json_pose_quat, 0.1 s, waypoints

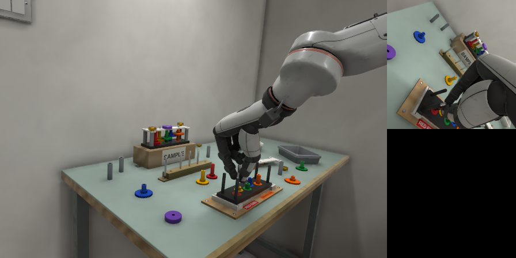R 425 317 876, 24 -20 -95, 79 61 7, 0, tips 22 55 176, 23 76 178, 8 49 116, -14 58 83, -31 58 75. Base. Camera -83 515 1065, 97 -16 -17, -15 -99 7
{"arm": {"position": [0.425, 0.317, 0.876], "rotation": [0.153, 0.440, 0.884, -0.036], "gripper": 0.000, "thumb": [0.022, 0.055, 0.176], "index": [0.023, 0.076, 0.178], "middle": [0.008, 0.049, 0.116], "ring": [-0.014, 0.058, 0.083], "little": [-0.031, 0.058, 0.075]}, "base": [0.000, 0.000, 0.000]}

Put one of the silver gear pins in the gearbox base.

{"arm": {"position": [0.424, 0.318, 0.874], "rotation": [0.153, 0.439, 0.884, -0.038], "thumb": [0.023, 0.067, 0.172], "index": [0.025, 0.066, 0.175], "middle": [0.008, 0.049, 0.117], "little": [-0.029, 0.058, 0.076]}}
